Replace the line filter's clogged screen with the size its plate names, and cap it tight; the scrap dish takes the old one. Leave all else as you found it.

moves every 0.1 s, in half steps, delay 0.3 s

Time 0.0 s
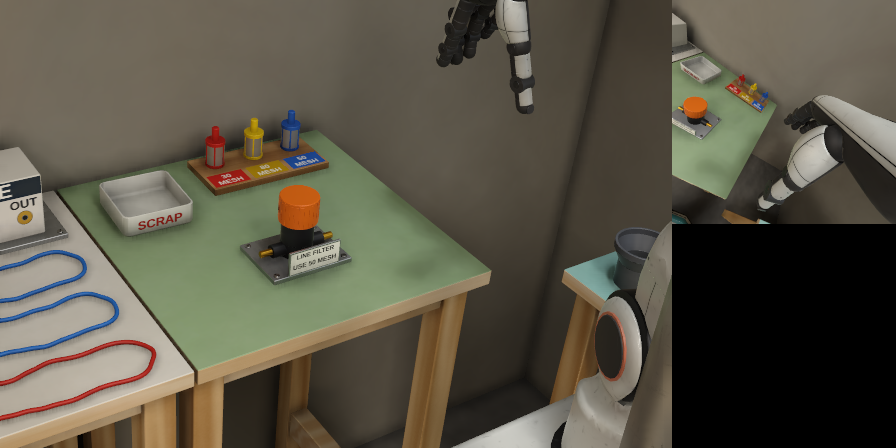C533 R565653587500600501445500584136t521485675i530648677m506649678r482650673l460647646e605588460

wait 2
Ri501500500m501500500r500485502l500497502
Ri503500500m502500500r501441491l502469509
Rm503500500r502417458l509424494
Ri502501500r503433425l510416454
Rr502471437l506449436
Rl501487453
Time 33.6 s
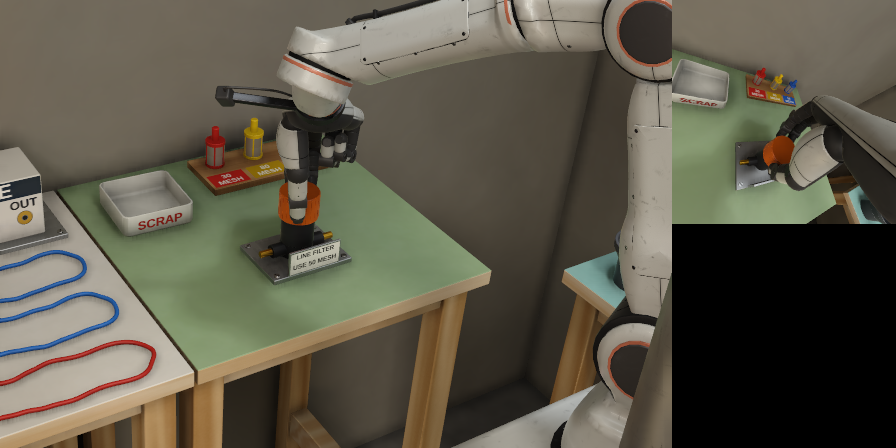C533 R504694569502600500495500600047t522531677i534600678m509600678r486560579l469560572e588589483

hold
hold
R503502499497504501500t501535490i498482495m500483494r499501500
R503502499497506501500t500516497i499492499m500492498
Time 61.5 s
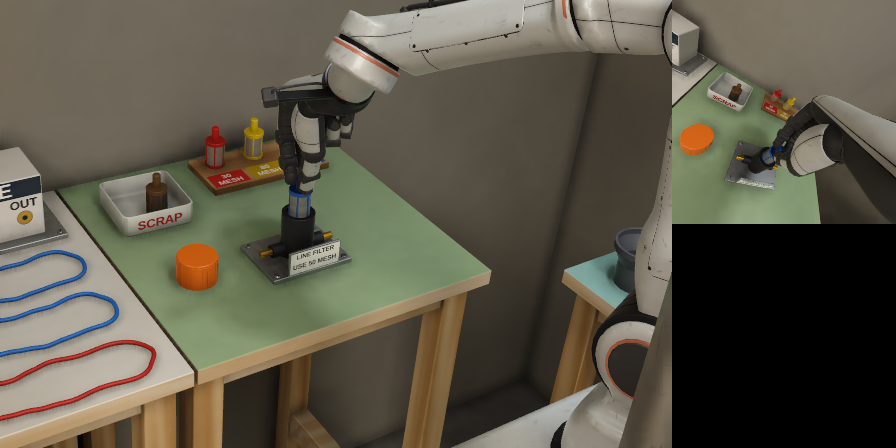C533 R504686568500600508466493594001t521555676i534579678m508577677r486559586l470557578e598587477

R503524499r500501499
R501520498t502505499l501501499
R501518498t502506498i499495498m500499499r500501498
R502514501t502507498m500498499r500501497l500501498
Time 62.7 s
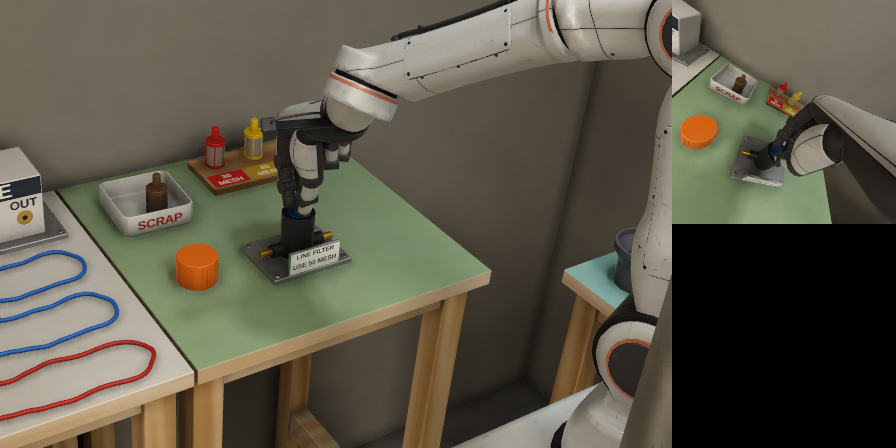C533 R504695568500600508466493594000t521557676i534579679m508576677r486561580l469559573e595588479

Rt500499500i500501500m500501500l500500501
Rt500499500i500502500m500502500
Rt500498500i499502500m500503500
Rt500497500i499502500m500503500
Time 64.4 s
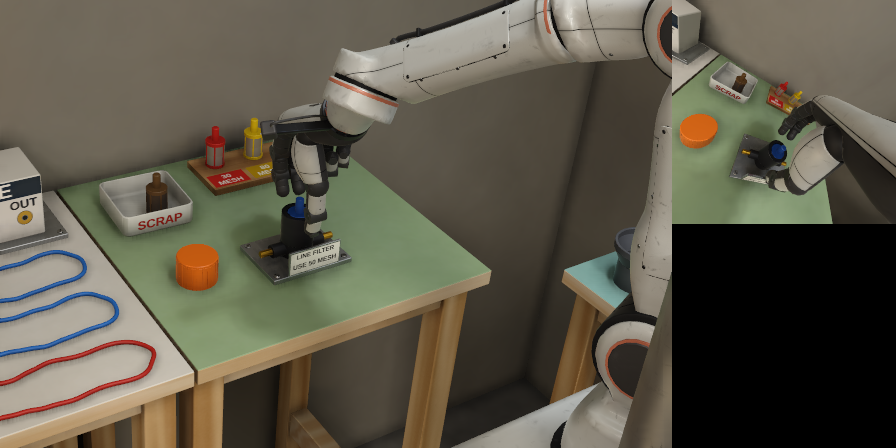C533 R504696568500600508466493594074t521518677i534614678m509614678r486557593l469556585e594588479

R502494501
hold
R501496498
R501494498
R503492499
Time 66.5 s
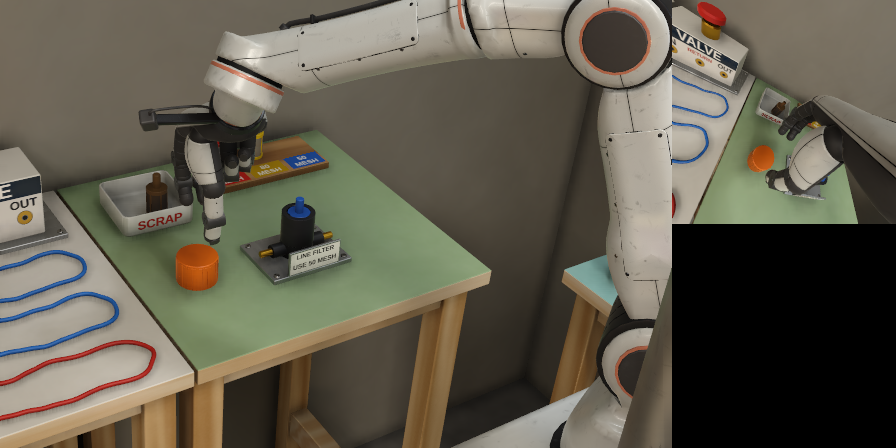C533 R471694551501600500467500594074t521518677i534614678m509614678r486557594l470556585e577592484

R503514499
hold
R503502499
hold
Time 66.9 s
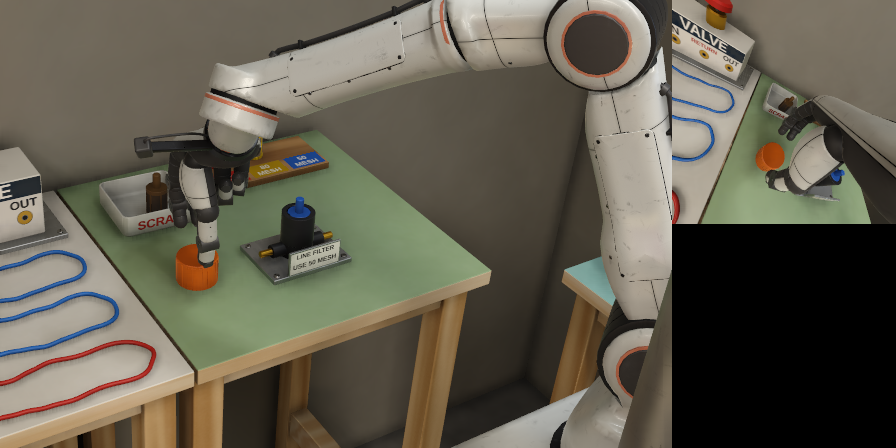C533 R470701551500600500466500594074t521518677i534614678m509614678r486557594l470556585e573593485

hold
hold
R503516502t500503500i500497500m500497500
R504534505t500505500i500495500m500495500
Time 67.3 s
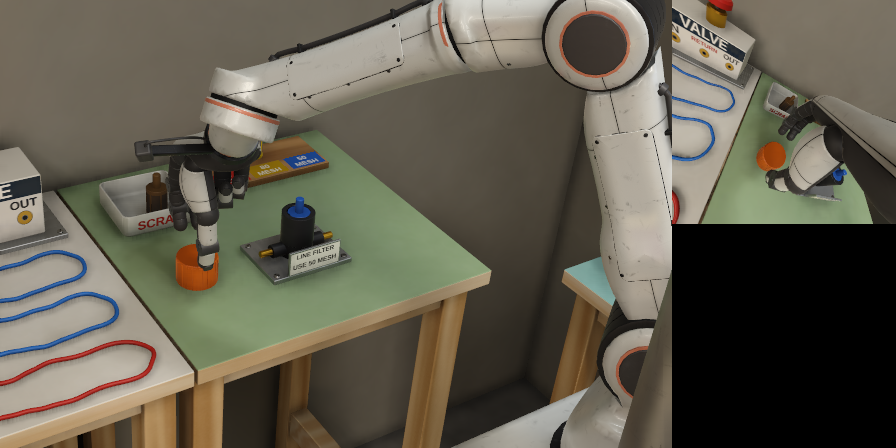C533 R470702551500600500466500594074t521518677i534614678m509614678r486557594l470556585e573593486

R505544503t500505500m500495500
R503536499t500505500i500495500m500495500
R503526499t500504500i500496500m500495500
R502514501t500504500i500496500m500495500
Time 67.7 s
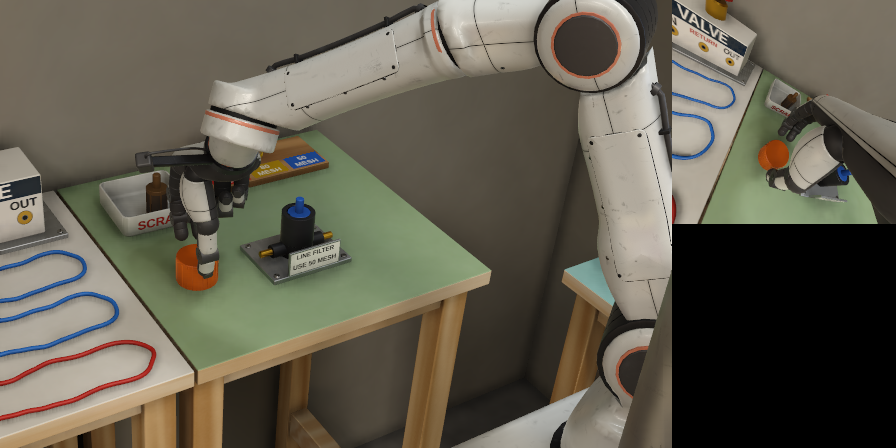C533 R470707551500600500466500594067t521522677i534610678m509610678r486557594l470556585e571594486

Rt500504500i500496500m500495500
Rt500504500i500496500m500495500
Rt500505500i500496500m500495500
Rt500500499i500496501m500501500
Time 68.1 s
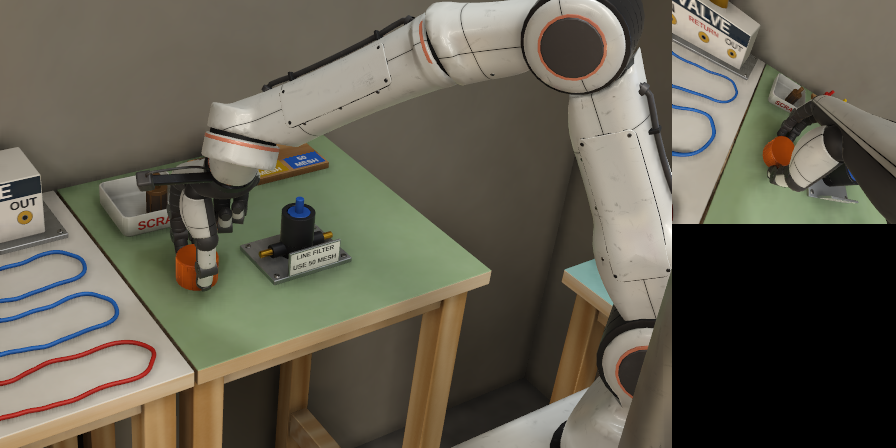C533 R470712551500600500466500594056t522527677i534605678m509604678r486557594l470556585e568595488

Rt500502499i500501500m500499499
Rt501516497i499495499m500493498r500500498l501500498
Rt502531494i498488497m500486496r500500496l501500496
Rt503539489i498481495m499481494r500500496
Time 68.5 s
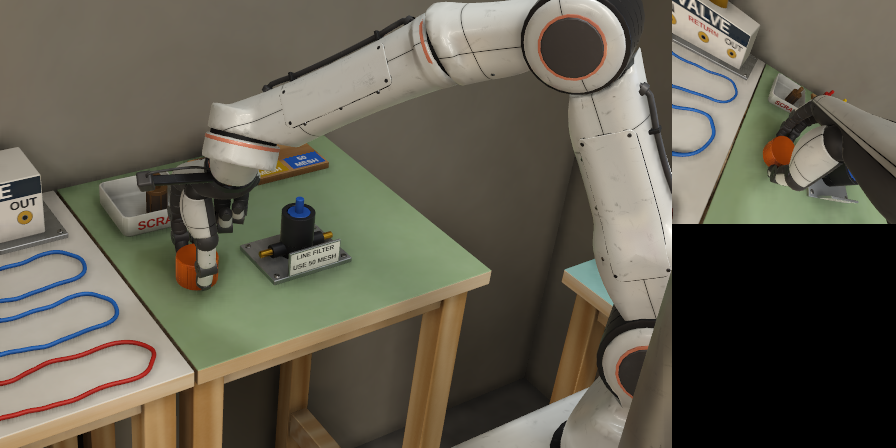C533 R470712551500600500466500594052t522528677i534601678m509602678r486557594l470556585e568595488

R503490499r500500496l501501496
R504478501t503538489i498480495m499479493r500500496l501501496
R506456502r500501496
R508438503r500501496l500501497
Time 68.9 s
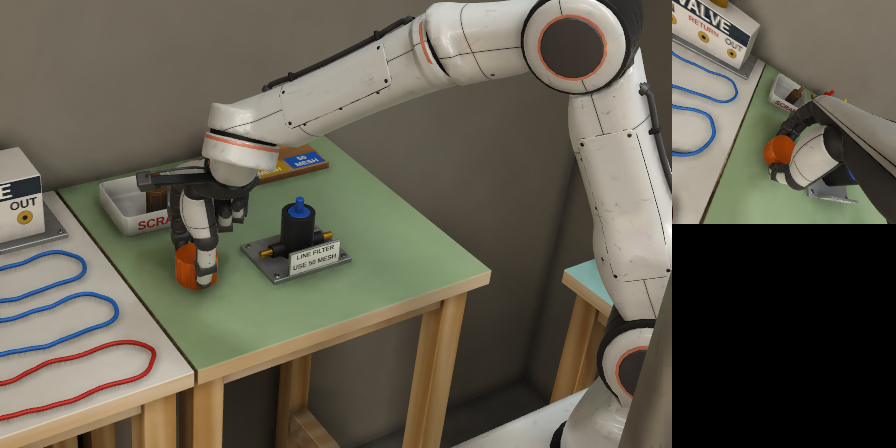C533 R470712551500600500466500594048t521532676i534601678m508601678r486557590l470556581e568595488

R508418503r500501496l500501497
R513406506
R532408516r499501497l500501497
R553422528
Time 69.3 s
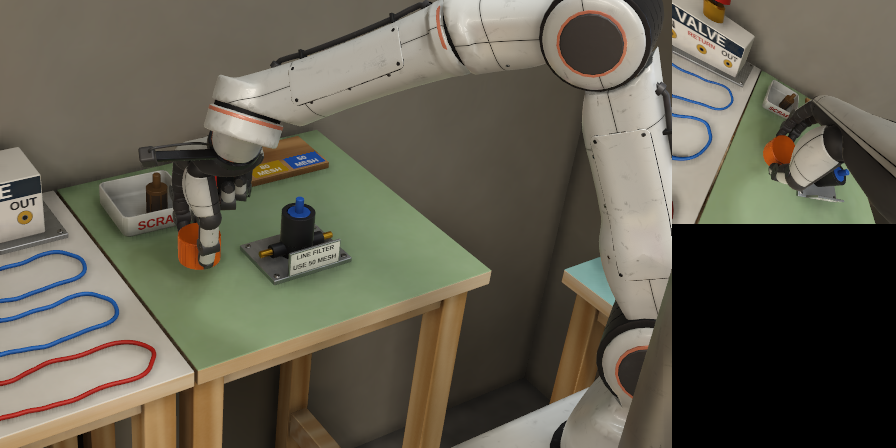C533 R471702552500600500466500594047t521532677i534600678m508600678r486557585l470558576e572594486

R575454539r499502498
R586482547
R592498549
R589502546r500502499
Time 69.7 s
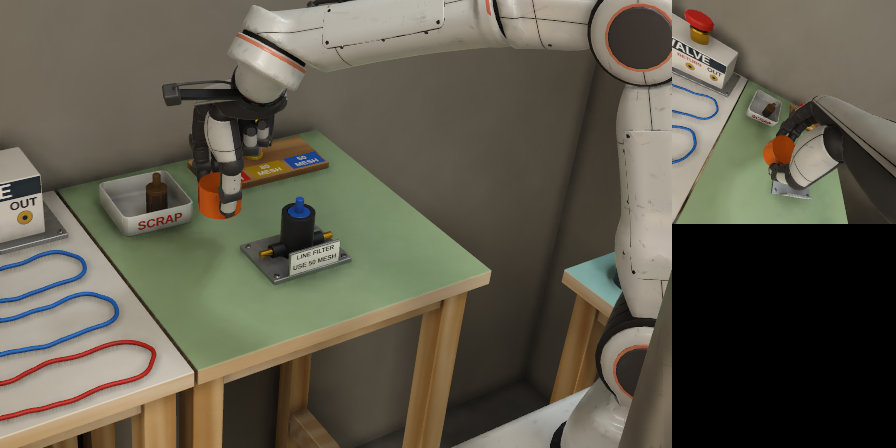C533 R479684556499600500466500594047t521532677i534600678m508600678r486558581l469559573e582590483

R576510540
R558518528
R533526515
R513528506
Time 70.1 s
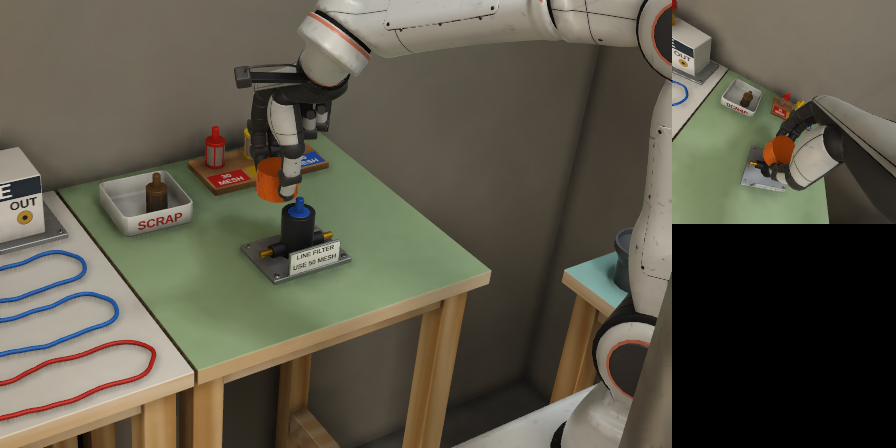C533 R498684566499600499466500594047t521532677i534600678m508600678r486560580l469559573e593588480

R503524499
R501514498
R503506499
R503504499
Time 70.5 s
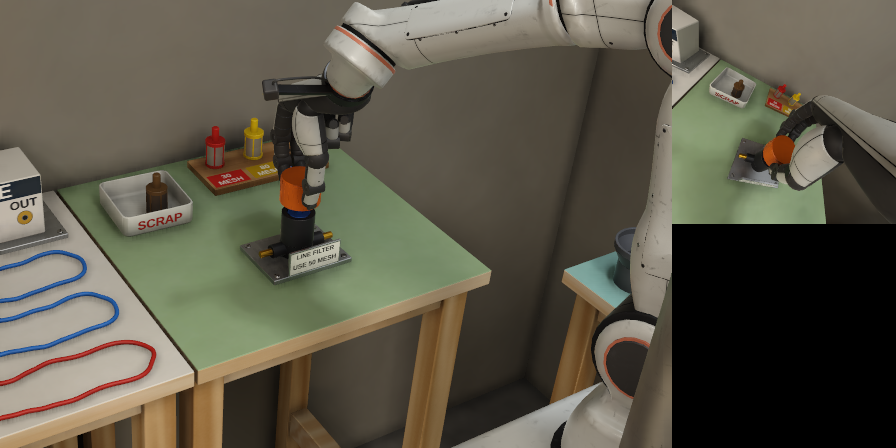C533 R504690569500600499466500594047t521532677i534600678m508600678r486561580l469559573e595588479

hold
hold
hold
R501500498
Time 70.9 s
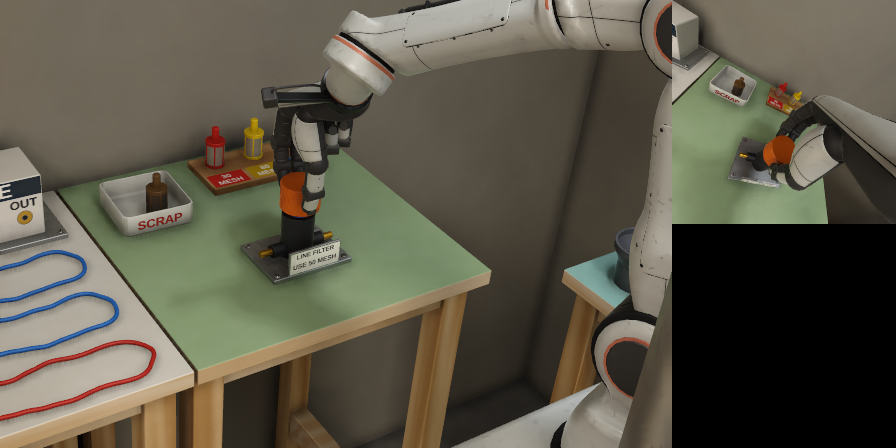C533 R504692569500600500466500594047t521532677i534600678m508600678r486561580l469559573e594588480

R499504497t505538488
R501510498
R501512498
R502512501500506500500
R502510501502514501500
R503506499500524500500
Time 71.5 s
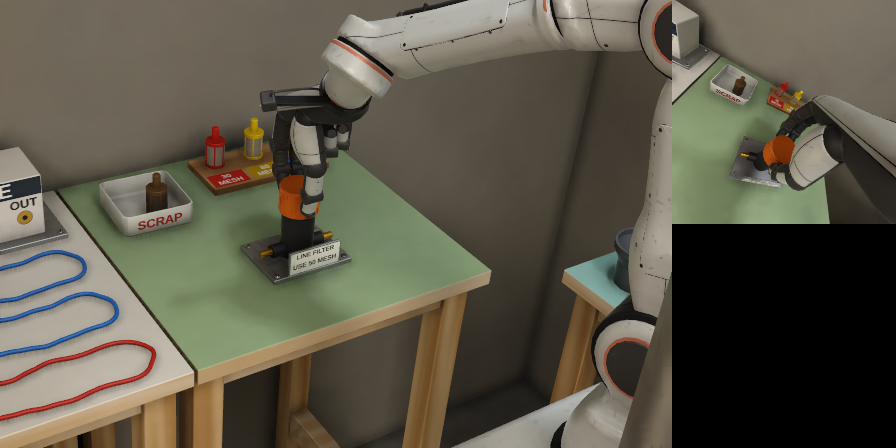C533 R504693569500600500466500594047t522532676i534601678m508600678r486561580l469559573e594588480

R503506499498536499500m500482494
R502506501499562497500
R502506501499586497500
R502506501499596497500
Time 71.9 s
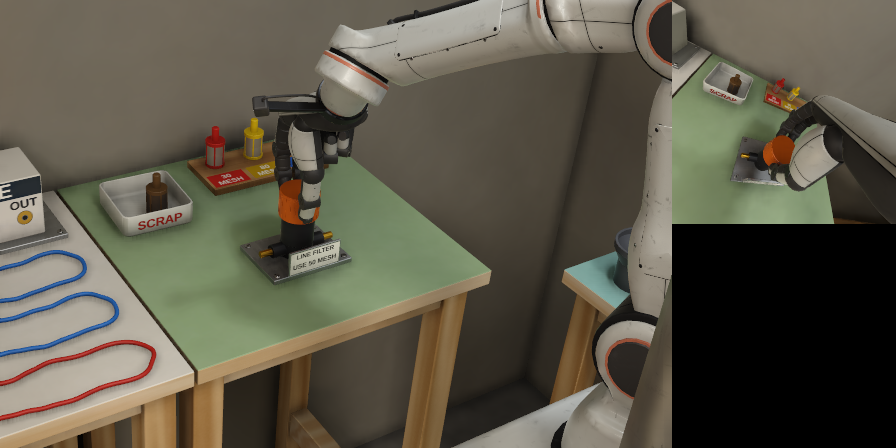C533 R504694569499600500476500597047t522531676i534600678m508600677r486561580l469559573e592588481

R502506501499598497500
R502506501499600497500
R502504501499600497500
R501504503499604497500
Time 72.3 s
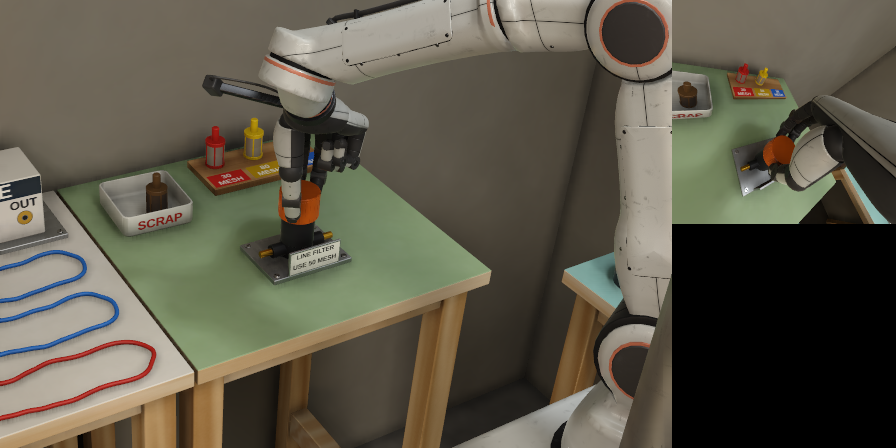C533 R504694569499600500533500595047t522531676i534599677m509599677r486561580l469559573e580591487

R502504504498606499500
R502504504498608499500
R503504502498606499500
R503504502497608501500
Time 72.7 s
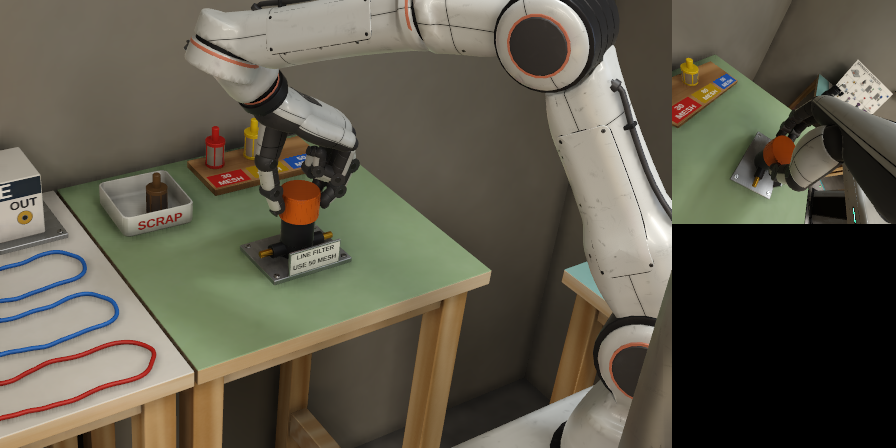C533 R504695569500600501589500547047t521531676i534600678m509600678r486561580l469559573e562601497

R503504502497610501500
R503502502497604501500
R503502502499590502500
R503502502499582502500
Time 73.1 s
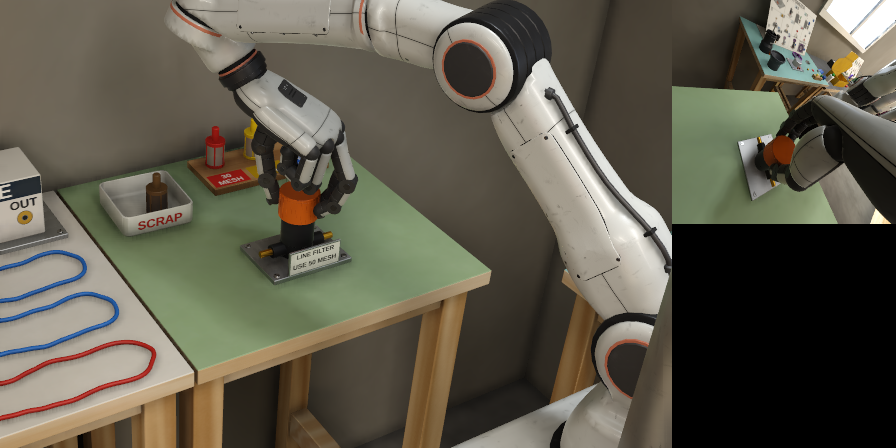C533 R504695569500600501595500468047t520531676i534600678m509600678r486561580l469559573e552615512

R503502502499580502500
R503502502499578502500
R503502502501572503500t506538489i497481495m500480493
R502502501501546503500
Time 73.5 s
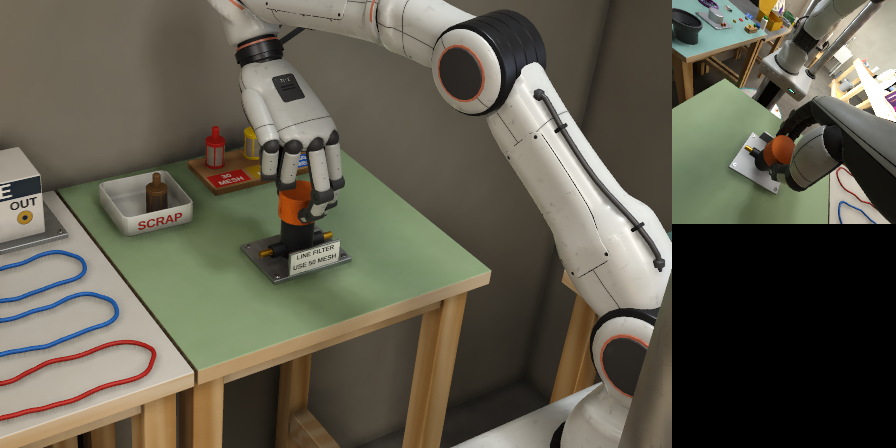C533 R504695569501600501551500414047t521531676i534600678m509600678r486561580l469559573e554620522

hold
hold
hold
R504500501499498502500t502520496i498490498m500490497
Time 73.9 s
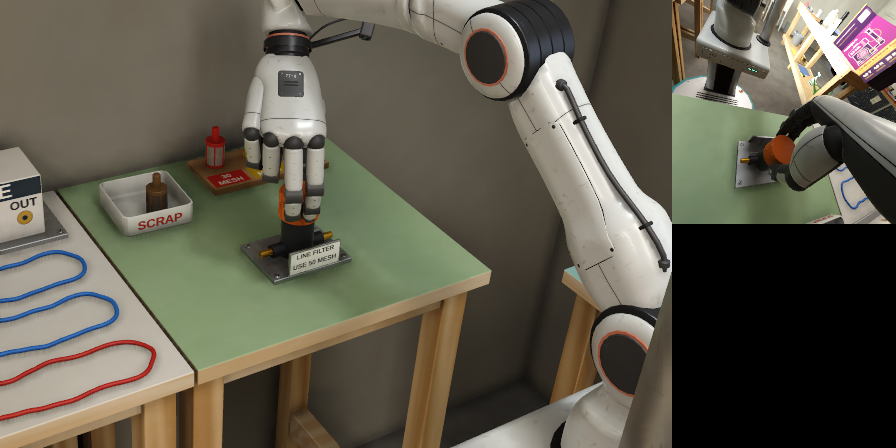C533 R504695569501600500505500400047t521531676i534600678m509600678r486561580l469559573e561616523

R504498501499494502500t499500500i500499500m500499500
R504498501500492500500t500499500i500501500m500501500
R504496498500486500500t500499500i500501500m500501500
R504496498500472500500t500499500i500502500m500502500
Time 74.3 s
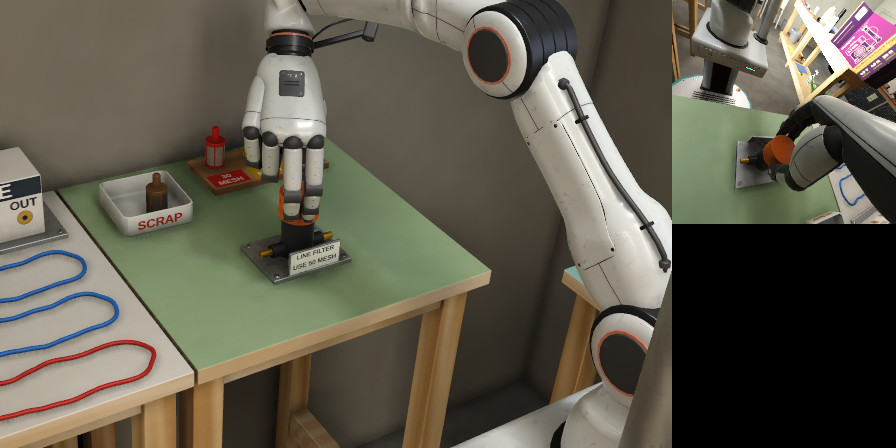C533 R504695569500600500505500400048t522531676i534600678m509600678r486561580l469559573e561616523

R503496499500458500500t500498500i500502500m500502500
R501498498500442500500t500493500i500507500m500507500r500499502l500499502
R501500498500430500500t500494500r500497509l501497508
R501500498500420500500t500497500r500499507l500499506
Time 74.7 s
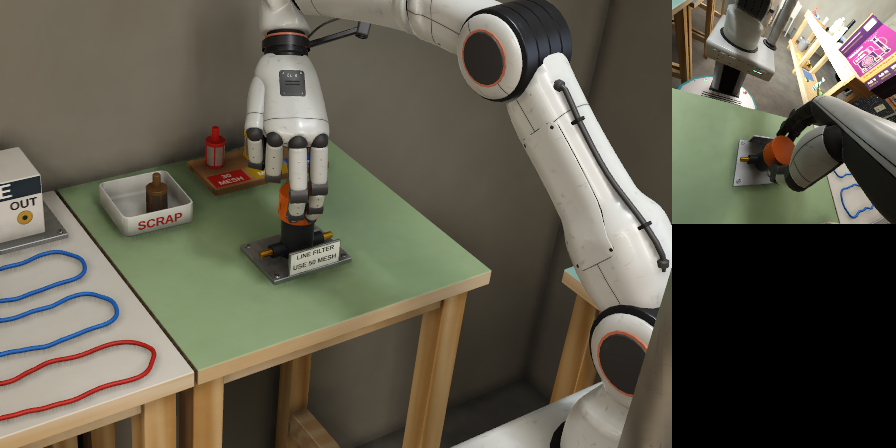C533 R504695569500600500517500401053t522528677i534603678m509603678r486561580l469559573e560617523

R501500498501406498500r500499504l500499503
R502500497501398498500r500500503l500500502
R502498497501396498500
R504498498501396498500r500500503l501500502
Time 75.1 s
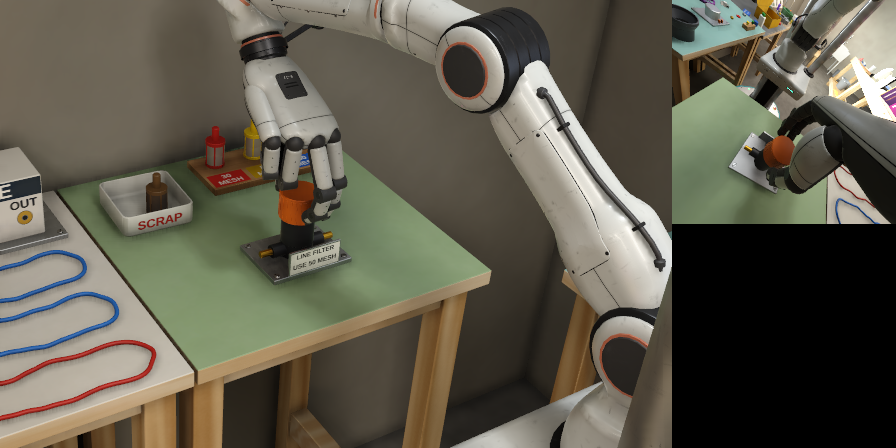C533 R504694569499600500563501422066t522522677i534610678m509610678r486558587l469557579e554619520

R504498498501394498500r500500503l501500502
R503496499501396498500l500500502
R501496498503394499500r500499502l500500502
R502498497502396501500r500499502
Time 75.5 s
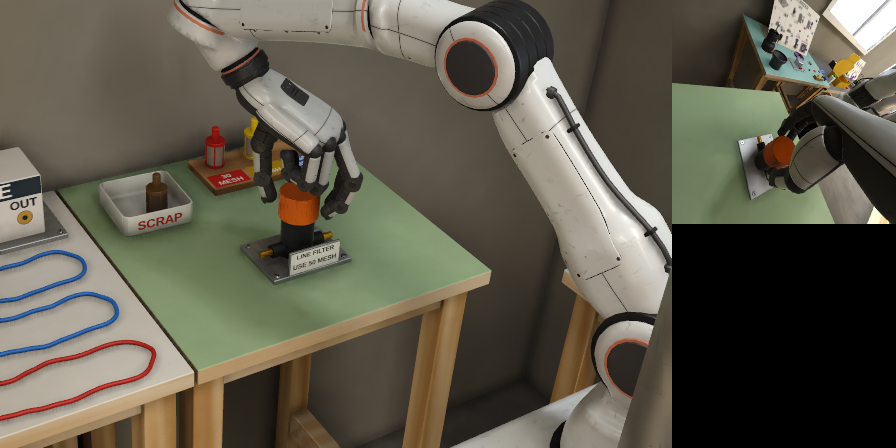C533 R504695569499600499599501489066t522523677i534610678m509610678r486558590l469556581e553611509

R502498497501396503500l501499501
R502496497501400503500l501499501
R502496497501404503500t499501500
R502496497501406503500
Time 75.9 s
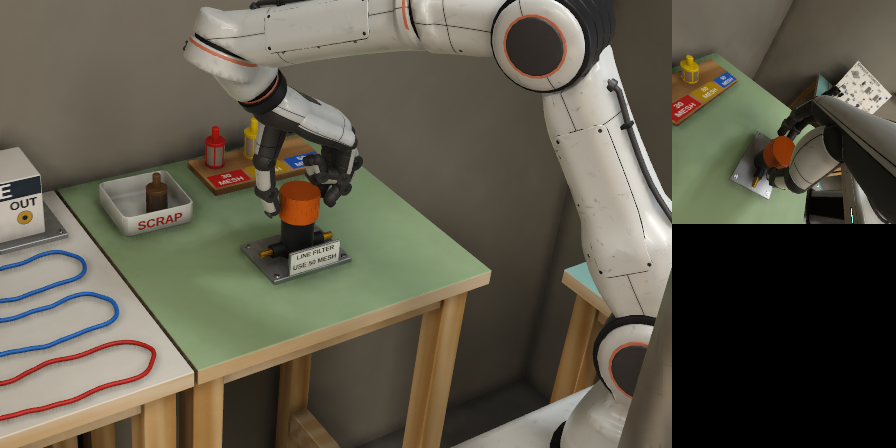C533 R504695569501600499577500563066t522523677i534610678m509610678r486557593l469556584e566598495

R504496498502414504500
R504496498502422504500
R504498498499434504500
R503496499499464504500
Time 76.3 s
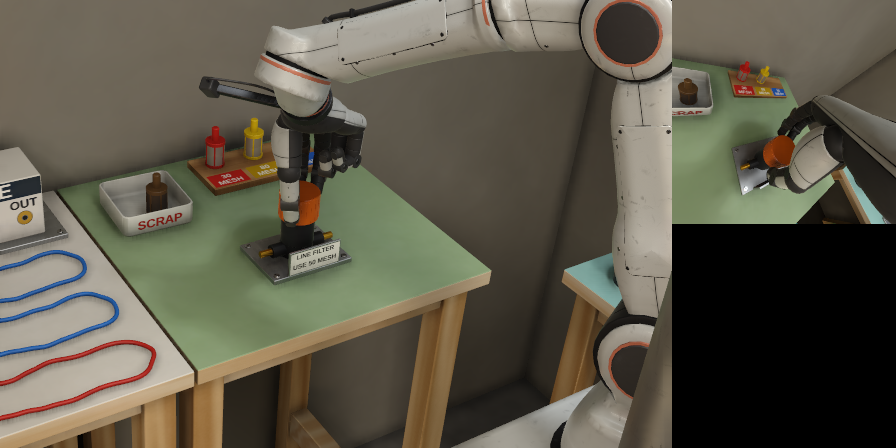C533 R504695569502600499514501599065t521523677i534610678m509610678r486557594l470555584e584590485

hold
R501498498501500503500
hold
Rt500504500i500496500m500496500
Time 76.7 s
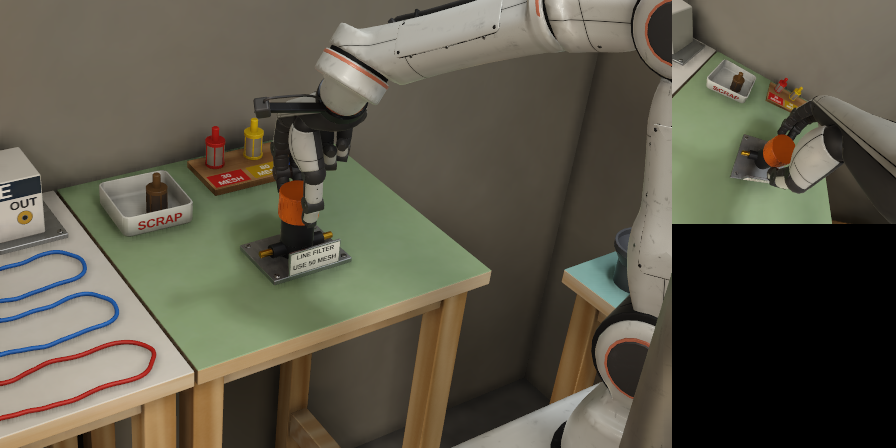C533 R504695569501600500469501595065t521524677i534610678m509610678r486557594l470555584e593588481

R502498501500502500500t500505500i500495500m500494500
R502498501500504500500i500495500
R501498498500506500500t500504500i500495500m500494500
R501498498500506500500t500504500i500495500m500494500
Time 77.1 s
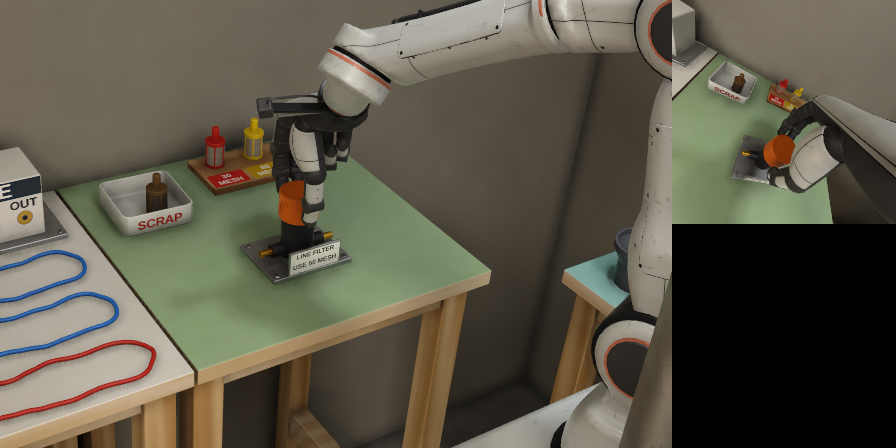C533 R504695569500600500469500595063t521524677i534609678m509609678r486557594l470555584e593588481

R502498501500506500500t500504500i499500500m500499500
R503500499500506500500t500501500i499498500m500498499
R504500498500506500500t501516497i499492498m500491497r500500497l500501498
R503500499500510500500t503530493i499484497m499484495r500500496l501500496
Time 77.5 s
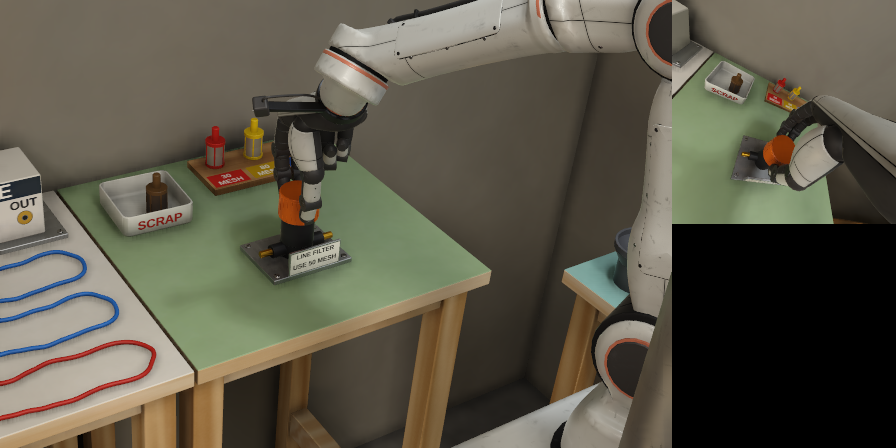C533 R504694569500600500472500596052t521530677i534603678m509602679r486557594l470555584e593588481

R503500499500524500500t504537489i498480495m499480493r500500496l501501496
R501498498500544500500r500500496l501501496
R501498498501568498500t503538488i497480495m499480493r500500496l501501496
R502498501501586498500r500500496
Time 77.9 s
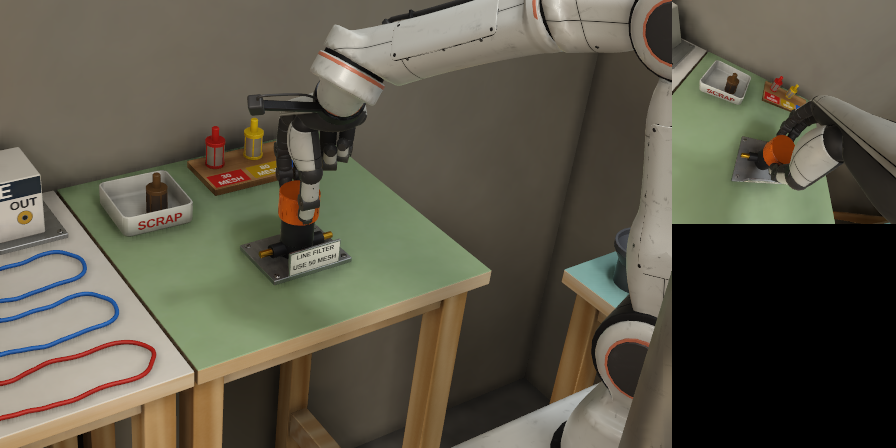C533 R504695569500600500478500598048t521532676i534602678m509601678r486557591l470556582e592588481

R502498501501596498500r500501496l500501497
R502498501499598497500r499501496l500501497
R502498501499600497500
R503496502499602497500r499501497l500501497
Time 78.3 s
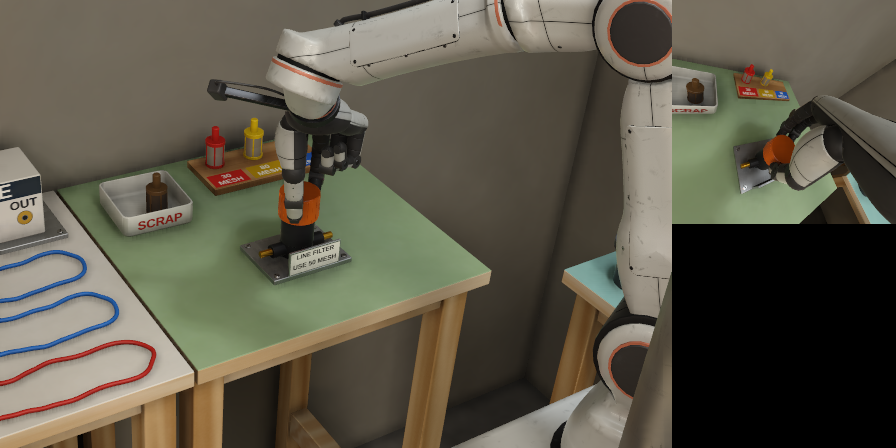C533 R504695569499600500526500597047t522532676i534601678m508600678r486557586l471557577e582590486

R503496502499604497500
R503496502498606499500
R503496502498606499500r500502498l500501499
R504496501498604499500
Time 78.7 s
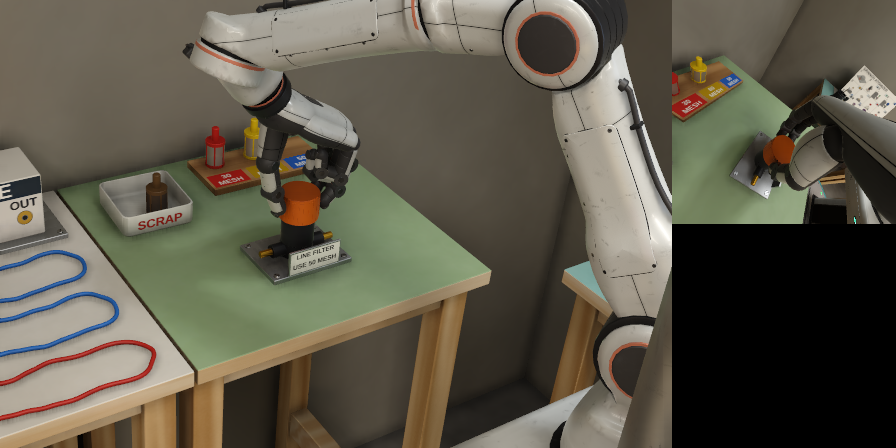C533 R504695569499600501585500553047t522532676i534601678m508600678r486558582l470558574e564600496

R504496501498604499500
R504496501497604501500
R504496501497598501500
R504494501497586501500
